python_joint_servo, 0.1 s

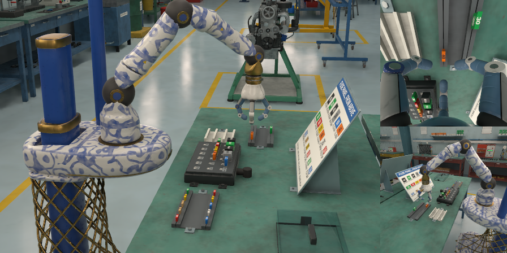R joints -12 33 18 94 -11 54 62, 507 207 87, 0 1 -100, 87 -49 -1, 47, tips 0 -32 133, 27 16 133, -27 16 133. Torso joints 525. Base. Camera 630 -1707 705, -18 93 -32, 98 18 -1
arm.servo_j([-0.204, 0.578, 0.306, 1.649, -0.192, 0.939, 1.089])
arm.gripper.move(0.047)
arm.move_thumb(0.000, -0.032, 0.133)
arm.move_index(0.027, 0.016, 0.133)
arm.move_middle(-0.027, 0.016, 0.133)
torso.move(0.525)
base.move(0.000, 0.000, 0.000)

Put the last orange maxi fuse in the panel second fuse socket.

arm.servo_j([-0.204, 0.578, 0.305, 1.648, -0.191, 0.939, 1.090])
arm.gripper.move(0.050)
arm.move_thumb(0.000, -0.034, 0.135)
arm.move_index(0.029, 0.017, 0.135)
arm.move_middle(-0.029, 0.017, 0.135)
